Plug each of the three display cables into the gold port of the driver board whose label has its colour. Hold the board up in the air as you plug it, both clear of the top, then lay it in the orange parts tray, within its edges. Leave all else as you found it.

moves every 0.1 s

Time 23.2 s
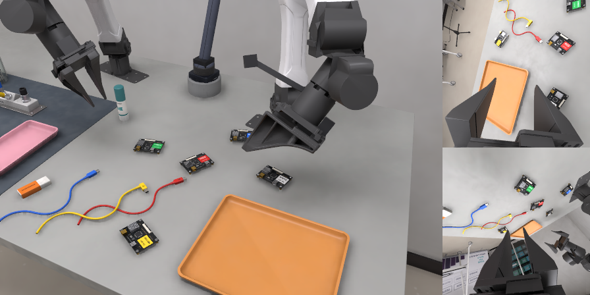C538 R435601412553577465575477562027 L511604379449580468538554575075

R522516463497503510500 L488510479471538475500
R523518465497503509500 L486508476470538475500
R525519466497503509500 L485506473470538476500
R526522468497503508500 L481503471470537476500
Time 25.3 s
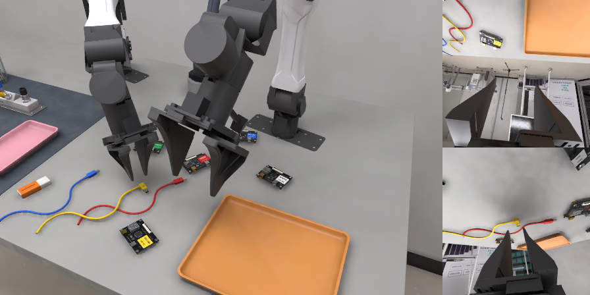C538 R458628386533581451583500556027 L485599353458568440580496440075

R508519496498500499500
R505517497 L499498498
R502513498
R501510500
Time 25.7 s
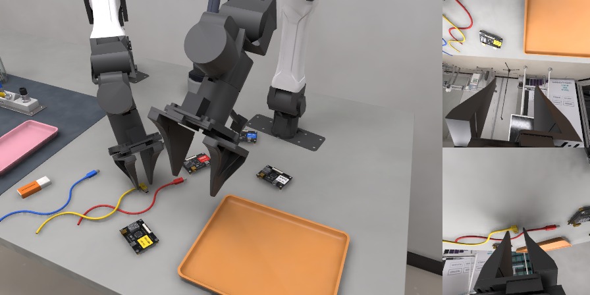C538 R459633385534580450583500556027 L485599352458568440580496440075

R501508501
R501509501
hold
R501509501
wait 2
R501509501500500500474
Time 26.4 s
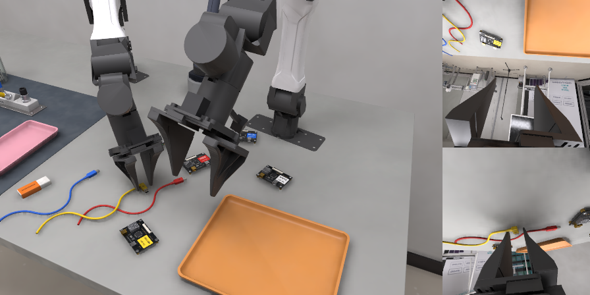C538 R460633385534579449583500556026 L485599352458568440580496440075

hold
hold
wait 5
R501503503
R501491503
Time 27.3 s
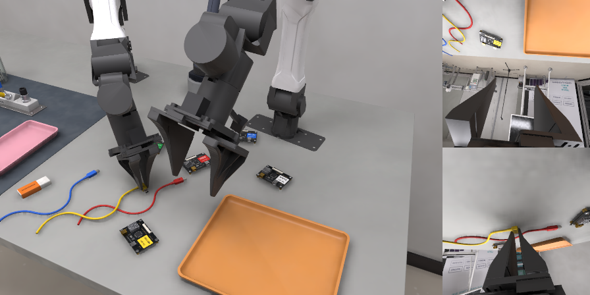C538 R459633385534579448583501556010 L485599352458568440580496440075

R501480501 L497501499
R500470496501499500500 L495507500500502499500
R496458494500498500500 L491513500501503499500
R488446499500497499500 L488517501502504499500
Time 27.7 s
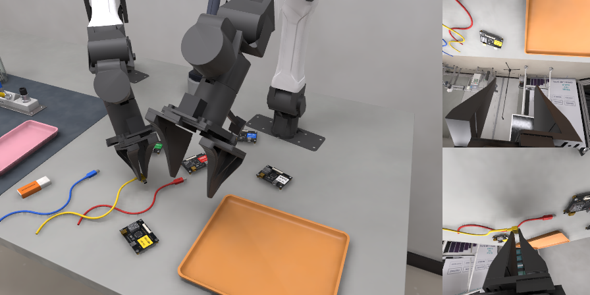C538 R459625384534580450583500556010 L484601352458568440579496439075

R474440508500495499500 L484519501502505499500
R461442517500494499500 L482520502501505499500
R450449526501492499500 L481521502501505499500
R445453532500491498500 L480522503501506499500
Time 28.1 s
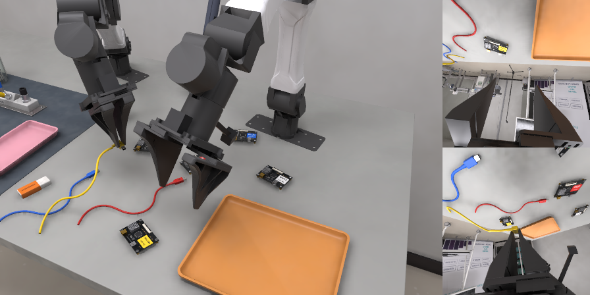C538 R447606388538580453579499562010 L478607353455569443576496435075

R444456537497489497500 L481522504501506499500
R445462543495489496500 L481523505501506499500
R448469549494489495500 L481524506501506499500
R451476555493489494500 L481525506501506499500
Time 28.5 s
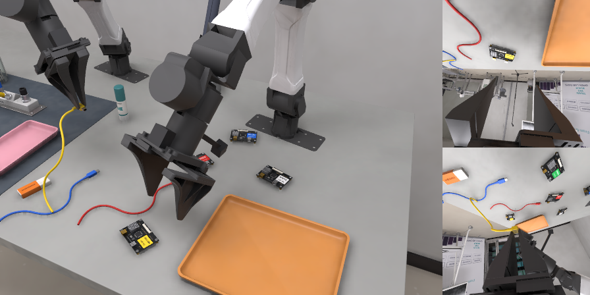C538 R427593402547576455570499571010 L472614354452570447571496430075

R459482558493490494500 L482524507501506499500
R468484557493491494500 L484522507501505499500
R478485550493493494500 L486519507501504499500
R486486541494495495500 L488516506501504499500
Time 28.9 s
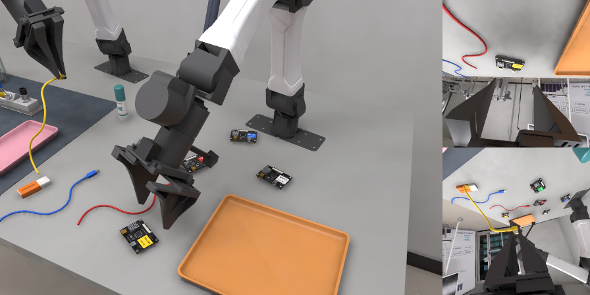C538 R414587420556569455563500578010 L466621356450571450567496426075

R492488531495497496500 L491513505501504500500
R495490520496498498500 L494510504
R498493512
R499496506
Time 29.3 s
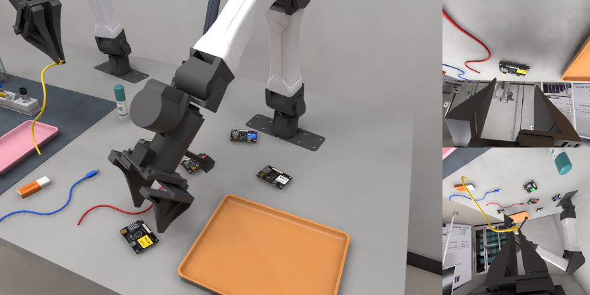C538 R412584428560565453560502580010 L464624357448571452565497424075

L498503502
hold
hold
hold
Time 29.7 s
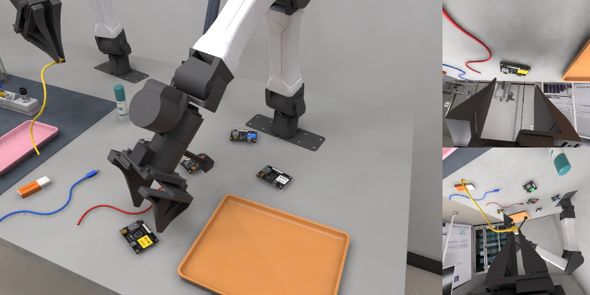C538 R412584429560565453560502580010 L463624357448571452565497424075

hold
hold
hold
hold
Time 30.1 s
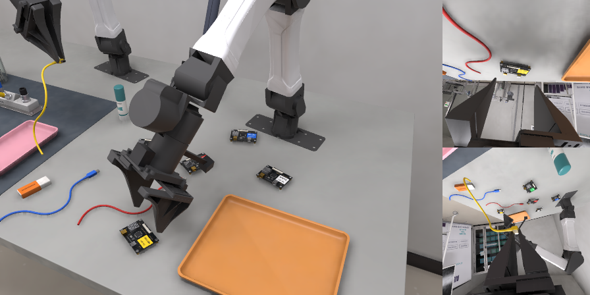C538 R412584429560565453560502580010 L463624357448571452565497424075

hold
hold
hold
hold
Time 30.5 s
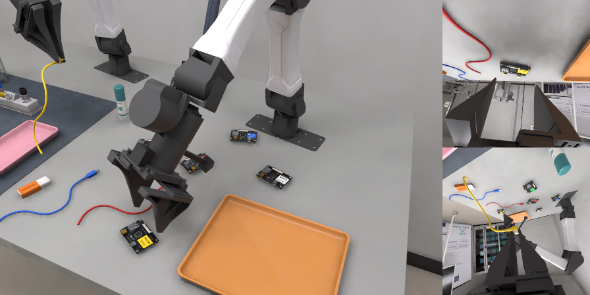C538 R412584429560565453560502580010 L463624357448571452565497424075

L497509502501501501500
L495514504
L494520504501501502500
L494521503501501502500
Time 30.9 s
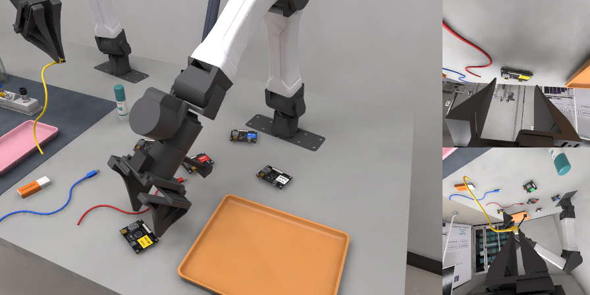C538 R412584429560565453560502580010 L462627358447570453565498424075

L496519502
L497516502
L498512502
L499510502
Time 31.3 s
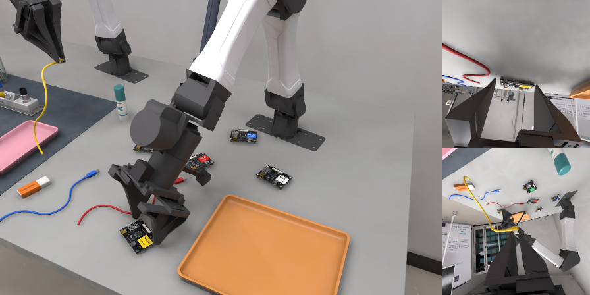C538 R412584429560565453560502580010 L461633358446570453564498424075

L499508501
L499507502
hold
L500507502
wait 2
L499508502501500500460
L500507502501500500460
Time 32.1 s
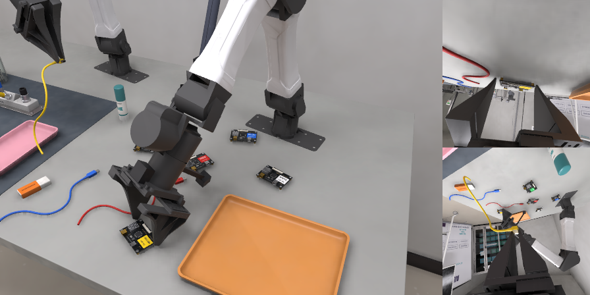C538 R412584429560565453560502580010 L461633358446569453565498424071

L500507502501501500460
L499508503502501499490
L499508504502501499490
L501507503502500499490
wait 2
L500501503
L500490502501501500500
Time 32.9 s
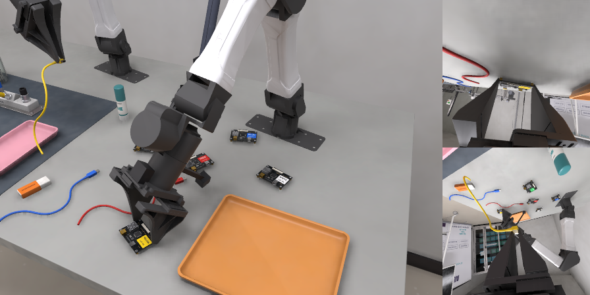C538 R412584429560565453560502580010 L461633357446569453565498424064

R503497501500499499500 L498474502500502500500
R507495499501499500500 L493456502499504501500
R510490498501498500500 L489439506498507501500
R514484497500497501500 L485430516498513502500
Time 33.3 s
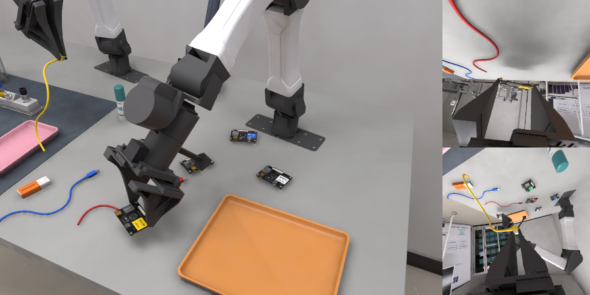C538 R414582428560565455559502581010 L459619359444570456560498420064

R515480498499496501500 L483430530499520502500
R516478499498496501500 L482435542499526502500
R514477500498496501500 L483442553499530502500
R514476501497495501500 L484448561499533503500
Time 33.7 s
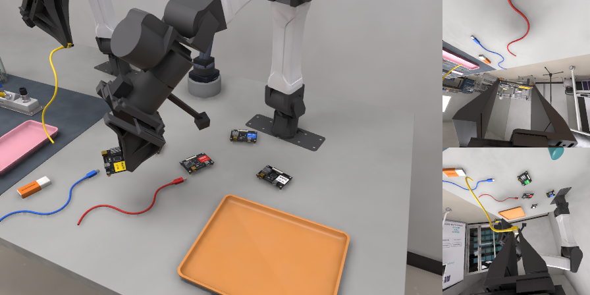C538 R419574428562565456555504584010 L453599374432569475534499406064

R514476502497495501500 L485452566499535504500
R514477504498496501500 L487455568498536506500
R516478505498496501500 L490456571498536507500
R518480505499496500500 L493458572498536509500
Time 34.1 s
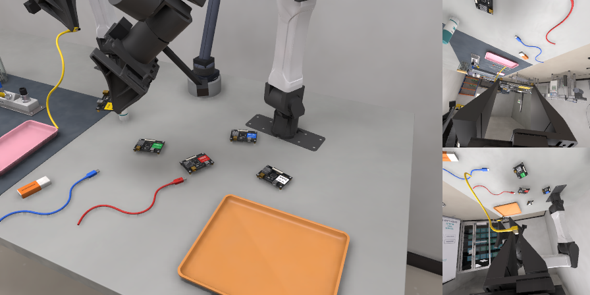C538 R425566430564564457550507586010 L449584397423564505492498400064

R522484505500497500500 L495461569498534509500
R525489504502497500500 L497466563499530509500
R527496502503498500500 L495473552500523507500
R528502499504498499500 L491482539501515505500
